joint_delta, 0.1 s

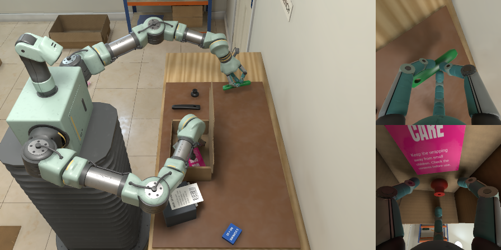R joints 79 20 -81 93 -109 82 67, 489 61 50, -9 49 -86, -92 28 26, 86, tips 0 -51 147, 44 26 147, -45 26 146. L joints 103 37 -120 55 -91 59 -2, 733 382 92, 47 -1 -88, 88 -3 47, 13, tips 0 11 144, 16 -7 146, -15 -5 146. Torso joints 374. Base. Camera 516 -794 1077, -2 67 -74, 100 1 -2

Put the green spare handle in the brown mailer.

R506500502503503505503501i500500500m501500500 L500500500500500500500487t500500500i493502497m507501497 B500500500
